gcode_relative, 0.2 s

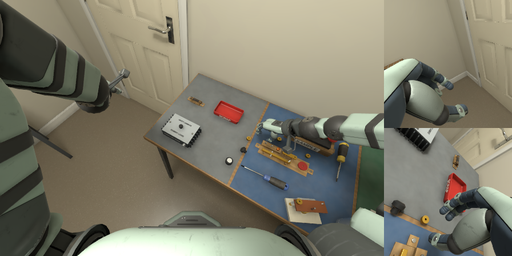R 468 -300 123, 1 0 -100, 77 64 0, 30, tips 12 18 104, 20 60 105, 5 61 105, -8 34 55. L 541 262 329, 53 -19 -83, -56 -81 -18, 18, tips 13 -18 105, 13 -61 106, 6 -37 62, -9 -34 55. Base. Head 0 58. Camera 124 -1 745, 53 0 -85, 0 -100 0

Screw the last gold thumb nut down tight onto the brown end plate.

T1 G91 G1 X11.0 Y3.7 Z-5.0 A0.0 B0.1 C8.3 S29.7
T2 G91 G1 X0.0 Y0.0 Z0.0 A0.0 B0.0 C0.0 S18.0
